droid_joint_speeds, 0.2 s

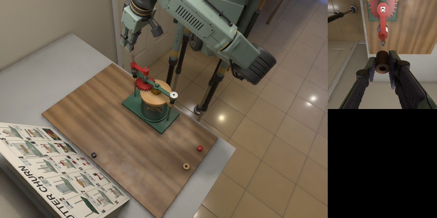R joints -38 114 51 109 -134 -98 16, 508 -213 316, -8 -28 -96, 96 -29 0, 23. Torso joints 619. Base. Camera 1025 50 807, -54 -11 -84, -36 93 11

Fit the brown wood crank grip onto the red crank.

[-0.03, -0.03, 0.00, 0.02, 0.01, -0.01, 0.02, 0.88, 0.000, 0.000, 0.000, 0.00]
